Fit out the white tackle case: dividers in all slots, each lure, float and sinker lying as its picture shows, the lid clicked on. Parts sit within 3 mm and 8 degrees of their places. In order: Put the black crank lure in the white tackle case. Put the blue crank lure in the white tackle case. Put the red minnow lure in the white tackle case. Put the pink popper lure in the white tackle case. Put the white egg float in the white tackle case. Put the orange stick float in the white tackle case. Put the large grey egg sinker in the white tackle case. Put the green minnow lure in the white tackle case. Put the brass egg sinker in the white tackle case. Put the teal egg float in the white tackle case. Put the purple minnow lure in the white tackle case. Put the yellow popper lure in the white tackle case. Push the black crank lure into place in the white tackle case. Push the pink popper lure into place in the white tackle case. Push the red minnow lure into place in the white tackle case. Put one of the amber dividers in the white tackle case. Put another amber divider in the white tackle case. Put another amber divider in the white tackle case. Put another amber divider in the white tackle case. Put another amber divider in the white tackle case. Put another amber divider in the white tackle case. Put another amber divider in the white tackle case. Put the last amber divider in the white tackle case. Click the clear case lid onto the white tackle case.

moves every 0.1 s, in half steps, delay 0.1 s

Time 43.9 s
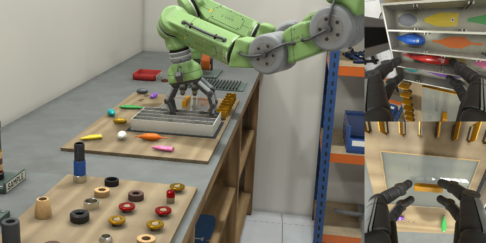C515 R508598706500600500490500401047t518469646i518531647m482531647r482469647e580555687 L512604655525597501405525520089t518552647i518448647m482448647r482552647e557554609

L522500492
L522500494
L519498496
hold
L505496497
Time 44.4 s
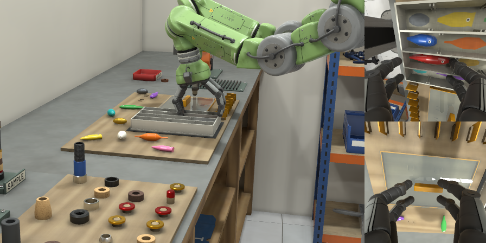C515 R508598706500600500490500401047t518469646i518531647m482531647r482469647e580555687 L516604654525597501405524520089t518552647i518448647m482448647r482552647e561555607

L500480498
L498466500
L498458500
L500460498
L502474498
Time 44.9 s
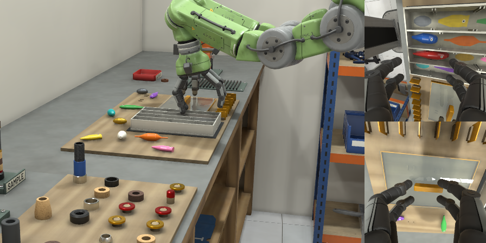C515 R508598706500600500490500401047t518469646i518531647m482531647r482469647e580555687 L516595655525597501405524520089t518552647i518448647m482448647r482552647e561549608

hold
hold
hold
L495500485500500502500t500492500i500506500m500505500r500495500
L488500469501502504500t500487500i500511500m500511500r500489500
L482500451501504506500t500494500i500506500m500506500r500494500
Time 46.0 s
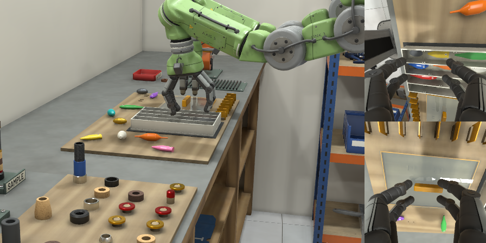C515 R508598706500600500490500401047t518469646i518531647m482531647r482469647e580555687 L506596632516599502404515525072t518546647i518458647m482458647r482542647e564551596

L456504399503506513500t500495500
L457504403501506513500t500498500i500504500m500504500r500496500
L463504414501506513500t500498500i500504500m500504500r500496500
L470504428502506511500i500499500m500499500r500501500
L479502446501504506500i500498500m500498500r500502500
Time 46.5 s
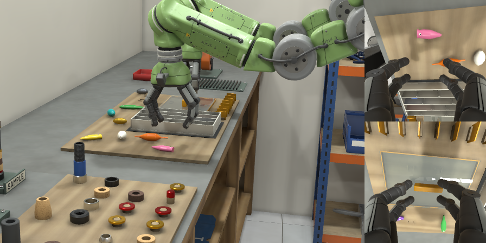C515 R508598706500600500490500401047t518469646i518531647m482531647r482469647e580555687 L495598606505600505405503531062t518540647i518463647m482463647r482537647e565554588

L487500466501502504500t500499500
L494500482
hold
L502498500
hold
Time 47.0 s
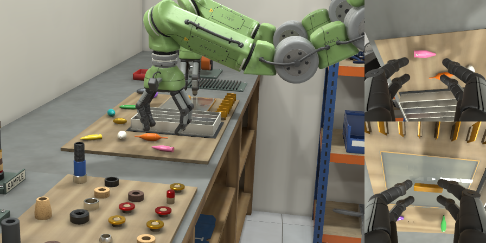C515 R508598706500600500490500401047t518469646i518531647m482531647r482469647e580555687 L492598600502600506405500532063t518539647i518461647m482461647r482539647e565554586

L502500500
L504512501e498518502
L504524501500498502500e502524500
L504532501
L502534500
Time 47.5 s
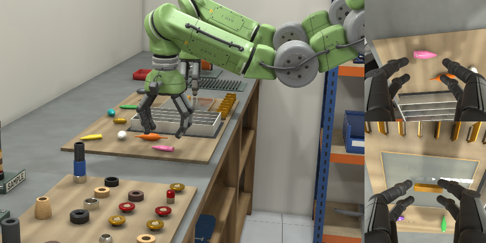C515 R508598706500600500490500401047t518469646i518531647m482531647r482469647e580556687 L492602600502600506405500531063t518539647i518461647m482461647r482539647e566558586

L502530498
L502522498
L502516498500500500500
L502512498
L502506500
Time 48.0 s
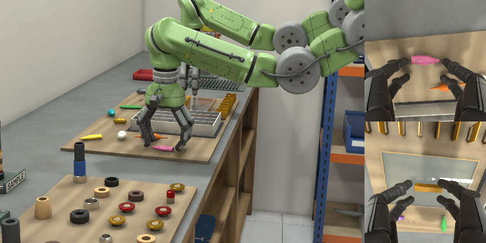C515 R508598706500600500490500401047t518469646i518531647m482531647r482469647e580556687 L492609600502600506405500532063t518539647i518461647m482461647r482539647e566560586

hold
hold
Lt500497500i500503500m500503500r500497500
Lt500495500i500505500m500505500r500495500
Lt500495500m500505500r500495500
Lt500495500i500505500m500505500r500495500
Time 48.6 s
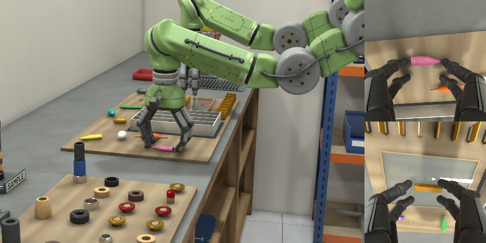C515 R508598706500600500490500401047t518469646i518531647m482531647r482469647e580556687 L492609600502600505405500532059t518536647i518462646m482464647r482536647e566560586

Li500505500
hold
Li500502501m500502500r500498500
Lt500497499i500504500m500504499r500496499
hold
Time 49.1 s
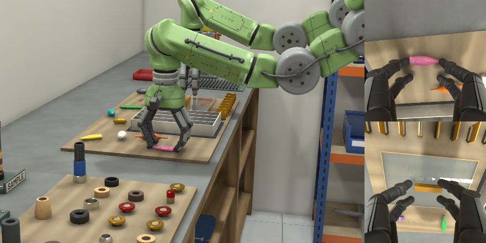C515 R508598706500600500490500401047t518469646i518531647m482531647r482469647e580556687 L492609600502600505405500531053t518532647i518464647m482469647r482531647e566560586

hold
L500488498t500498500
L500474498
L502452500500498500500i500503500
L503438505500492500500i500502500m500499501r500501501
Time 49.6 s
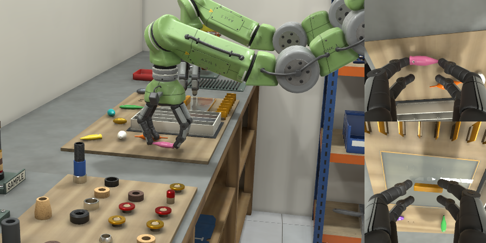C515 R508598706500600500490500401047t518469646i518531647m482531647r482469647e580556687 L492604600502600505405500531052t518531647i518464647m482471646r482529646e566558586

L502448521500462500500t500499500
L500468537500430500500
L500486549500412500500i500502500
L499498553500406500500
L499502553502404500500m500499500r500501500
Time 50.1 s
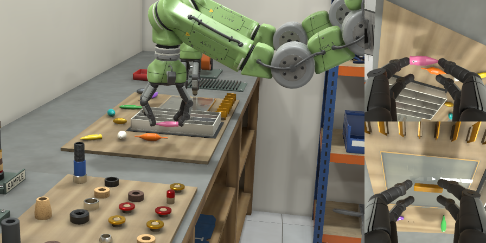C515 R508598706500600500490500401047t518469646i518531647m482531647r482469647e580556687 L491596610498600505405500469052t518532647i518464647m482470647r482530647e564559590

L499502551502404500500
L499502551502404500500
L499502551502404500500
L497500551502404500500i500501500
L497500553502404500500e482498527
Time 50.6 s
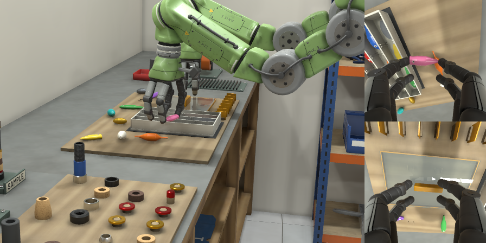C515 R508598706500600500490500401047t518469646i518531647m482531647r482469647e580556687 L490597626494600501475500403052t518532647i518464647m482469647r482531647e560563596

L499500553502404500500e485492530
Re498498502 L499502551500404500500t500499500e481496531
L499500551502404500500
L499500551502404500500
L497500551502404500500
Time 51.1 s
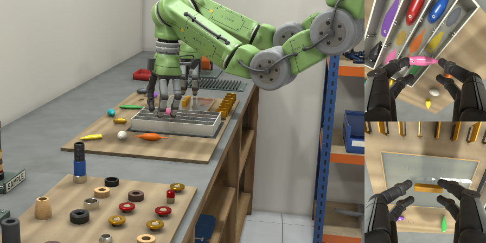C515 R508598706500600500490500401047t518469646i518531647m482531647r482469647e580556687 L489598640495600496561500421052t518532647i518464647m482469647r482531647e555562605

L498502549502406500500
L499500545502416500500
L500500537500428500500
L500500527500446500500
L501498516502464502500
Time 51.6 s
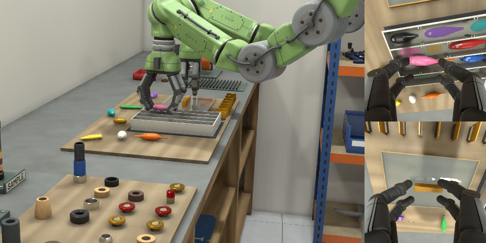C515 R508598706500600500490500401047t518469646i518531647m482531647r482469647e580556687 L488599650499600493596499472052t518532647i518464647m482469647r482531647e549559613

L501498506502482502500
L502498500
hold
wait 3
L501496496
hold
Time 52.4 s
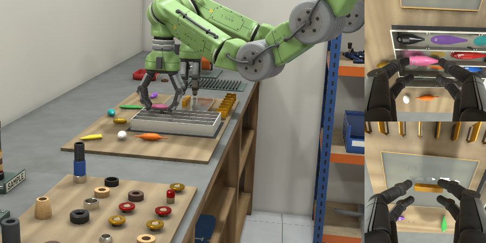C515 R508598706500600500490500401047t518469646i518531647m482531647r482469647e580556687 L488598651499600494598500480052t518532647i518464647m482469647r482531647e549559613

hold
hold
L502514498500498500500
L501530496
L501532496
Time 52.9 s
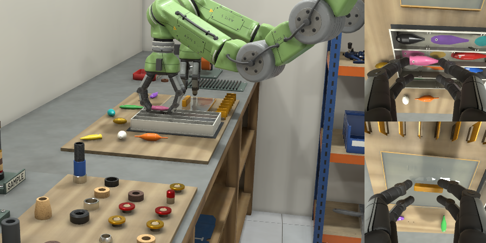C515 R508598706500600500490500401047t518469646i518531647m482531647r482469647e580556687 L488602651499600494598500481052t518532647i518464647m482469647r482531647e550560613

L500528498
L502522498
L502516498
L502508498
hold
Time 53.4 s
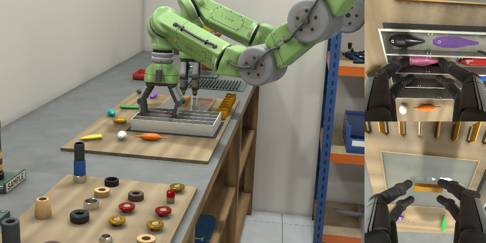C515 R508598706500600500490500401047t518469646i518531647m482531647r482469647e580556687 L488607651499600494598500481052t518532647i518464647m482469647r482531647e550562612

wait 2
Lt500499500i500501500
Lt500501500i500499500
Lt500502500i500498500m500498500r500502500
Lt500503500i500497500m500497500r500503500
Lt500504500i500496500m500494500r500506500
Lt500504500i500498500
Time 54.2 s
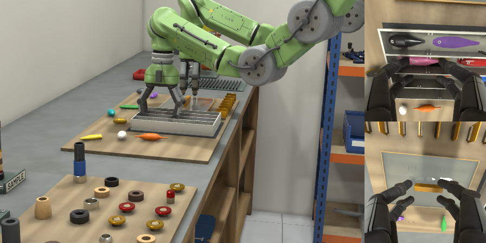C515 R508598706500600500490500401047t518469646i518531647m482531647r482469647e580556687 L488607651499600494598500481057t518534647i518461647m482467647r482533647e550562612

Li500500499
Li500502500
L500498498503500507500i500502500
L496494499505500515500i500502500
L494490501505500526500
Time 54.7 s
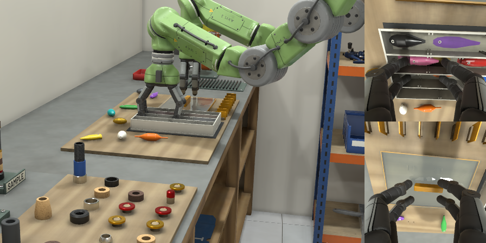C515 R508598706500600500490500401047t518469646i518531647m482531647r482469647e580556687 L487607651495600495598504481060t518537647i518462647m482463647r482537647e552564611

L492488500507502534500
L494488501507502536500
L491490502507502532500
L489492504506502522500
L487496503503500513500
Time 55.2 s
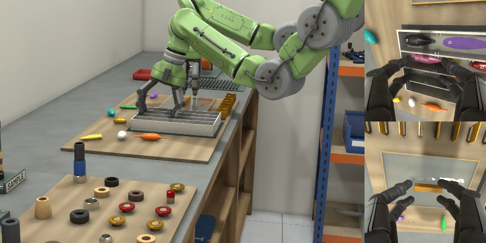C515 R508598706500600500490500401047t518469646i518531647m482531647r482469647e580556687 L484605652467594501593532480059t518537647i518463647m482463647r482537647e562570607

L483498503
L484498501
L492498500
L500496500
L505482497
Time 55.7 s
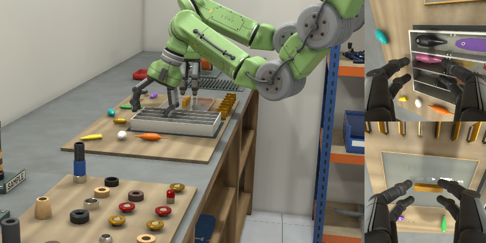C515 R508598706500600500490500401047t518469646i518531647m482531647r482469647e580556687 L480604653464593501591536481059t518537647i518463647m482463647r482537647e561569608

L507466497
L505458497
L502460498
L500474498
hold
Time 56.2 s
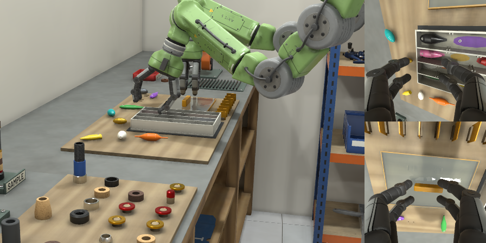C515 R508598706500600500490500401047t518469646i518531647m482531647r482469647e580556687 L480595653463593501591536481059t518537647i518463646m482463647r482537647e559568609

hold
hold
L496498489500510498500t500495500i500505500m500505500r500495500
L490500479499522496500
L482500468497536493500t500495500i500505500
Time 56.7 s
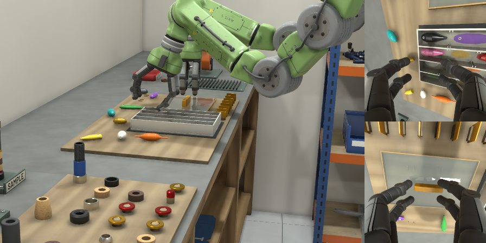C515 R508598706500600500490500401047t518469646i518531647m482531647r482469647e580556687 L479595651465594504590534473052t518534647i518466647m482466647r482534647e558568607

L475502456496548491500t500497499i500504499m500504499r500496499
L467502444494560489500t500499500i500502500m500501500r500499500
L462502437490570488500
L461502434488576489500
L459502432488578491500
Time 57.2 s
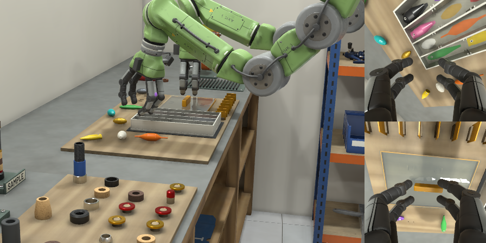C515 R508598706500600500490500401047t518469646i518531647m482531647r482469647e580556687 L471596636481597513562522425047t518532647i518469646m482468647r482532647e549564601

L461502432485576493500
L462502437485574495500
L469502446486566497500
L475502456488554499500
L481500465490540500500
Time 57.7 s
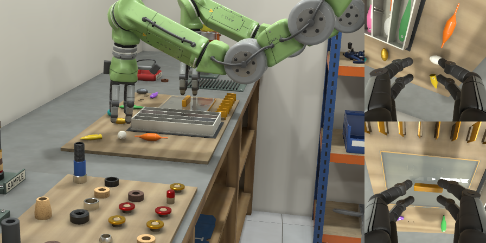C515 R508598706500600500490500401047t518469646i518531647m482531647r482469647e580556687 L461598620494599509506510401047t518532647i518469646m482468647r482532647e538556596

L489500477492528500500
L495498487496514501500
hold
hold
hold
hold
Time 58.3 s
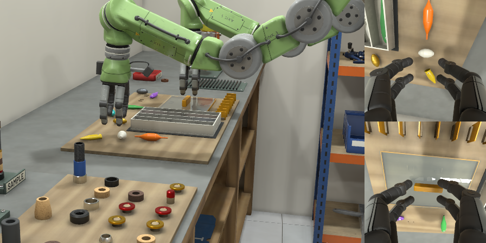C515 R508598706500600500490500401047t518469646i518531647m482531647r482469647e580556687 L460598617495600507493506400047t518532647i518469646m482468647r482532647e536554596

hold
L504500501
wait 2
L502498500
hold
L502500498
L502510498500502500500
L504522499502504500500
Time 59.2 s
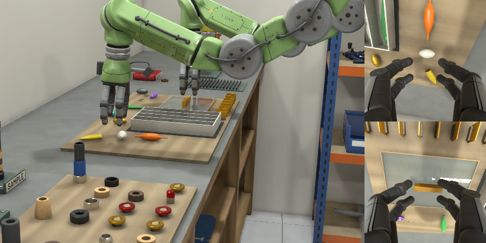C515 R508598706500600500490500401047t518469646i518531647m482531647r482469647e580556687 L460598617494600506493506400047t518532647i518469646m482468647r482532647e536555596

L504530501
L502534498
L502528498
L502520498
L502514500
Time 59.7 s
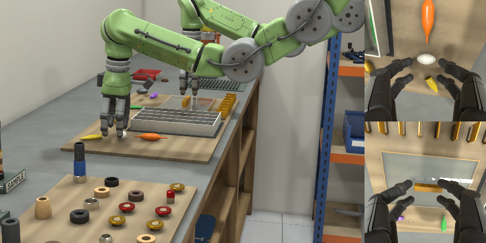C515 R508598706500600500490500401047t518469646i518531647m482531647r482469647e580556687 L460606617495600507491507401047t518532647i518469646m482468647r482532647e538557595

L502512498
hold
hold
hold
Lt500497500i500503500m500503500r500497500
Lt500495500i500505500m500505500r500495500
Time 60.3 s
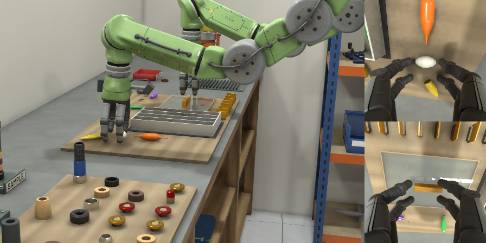C515 R508598706500600500490500401047t518469646i518531647m482531647r482469647e580556687 L460609617495600507491507401046t518531647i518469646m482469647r482531647e538557595

Lt500495500i500505500m500505500r500495500
Lt500495500i500505500m500505500r500495500
Lt500497499i500503499m500504499r500496499
Lt500497499i500503499m500503499r500497499
Lt500497499i500504499m500503499r500497499
L502486500
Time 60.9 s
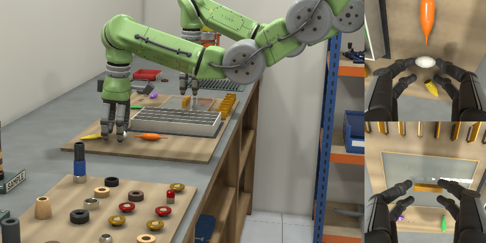C515 R508598706500600500490500401047t518469646i518531647m482531647r482469647e580556687 L460609617495600507491507401036t518525646i518474646m482476646r482524646e538557595

L502470500
L502450500500498500500
L507440504500490500500
L526452524500462500500
L546474545500430500500
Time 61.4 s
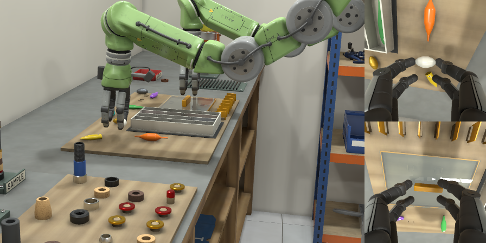C515 R508598706500600500490500401047t518469646i518531647m482531647r482469647e580556687 L461598619493600507498507400036t518525646i518474646m482477646r482523646e538556597

L556492555500412498500
L557502557500406498500
L557506557500404498500
L555506557500406500500
L548504551500416500500
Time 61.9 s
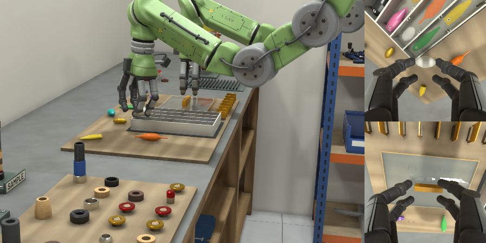C515 R508598706500600500490500401047t518469646i518531647m482531647r482469647e580556687 L475597634491600500573507432036t518525646i518474646m482477646r482523646e548562605

L544504542500428498500
L534502530502444498500
L522500519502464500500
L512500509500482500500
hold
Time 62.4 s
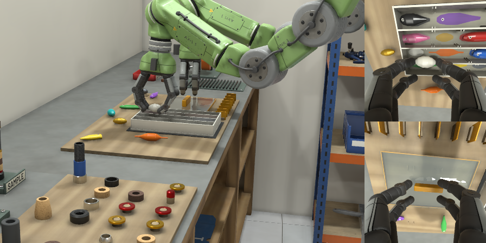C515 R508598706500600500490500401047t518469646i518531647m482531647r482469647e580556687 L484598643492600495598507480036t518525646i518474646m482477646r482523646e551563609

L500498498
hold
hold
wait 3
L501498496
hold
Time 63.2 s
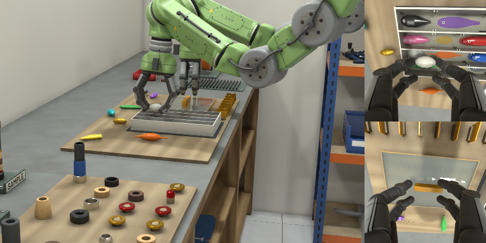C515 R508598706500600500490500401047t518469646i518531647m482531647r482469647e580556687 L484598643492600495598506480036t518525646i518474646m482477646r482523646e550562609

hold
hold
L502514498
L504530499
L504532499
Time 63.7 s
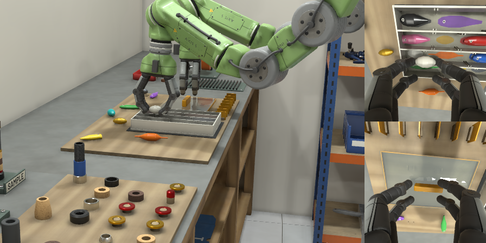C515 R508598706500600500490500401047t518469646i518531647m482531647r482469647e580556687 L484601643493600495598506480036t518525646i518474646m482477646r482523646e551563608

L500528500
L500522500
L502516498
L503508497
L502502498
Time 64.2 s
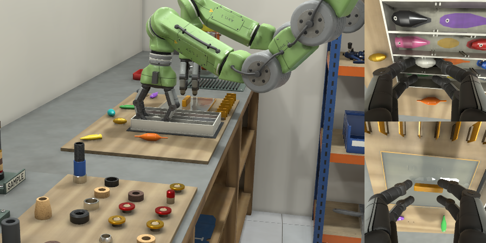C515 R508598706500600500490500401047t518469646i518531647m482531647r482469647e580556687 L484607643493600495598506480036t518525646i518474646m482477646r482523646e552565608

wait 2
Lt500498500i500503500
Lt500499500i500501500
Lt500501500i500499500m500499500r500501500
Lt500501500i500499500m500498500r500502500
Lt500502500i500498500m500497500r500503500
Lt500503500i500497500m500497500r500503500
Lt500502500i500498500m500497500r500503500
Lm500497501r500503501
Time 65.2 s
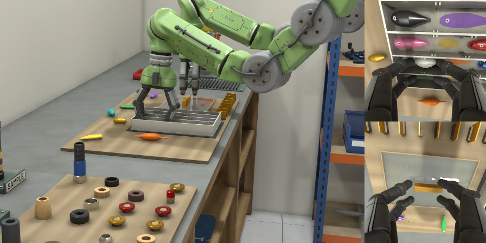C515 R508598706500600500490500401047t518469646i518531647m482531647r482469647e580556687 L484607643492600495598506480042t518529647i518471647m482473646r482527646e552565608

Lm500497501r500503501
L500496498503500507500
L498494498504502517500
L497492497507502526500
L496490499507500532500
L496490501509500537500
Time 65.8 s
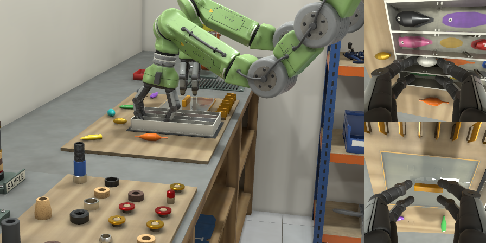C515 R508598706500600500490500401047t518469646i518531647m482531647r482469647e580556687 L483606643478598499596521479042t518529647i518471647m482471647r482529647e560570604

L496490501507500536500
L494494501506500528500
L489496502504500517500
L485498501502500509500
L485498501
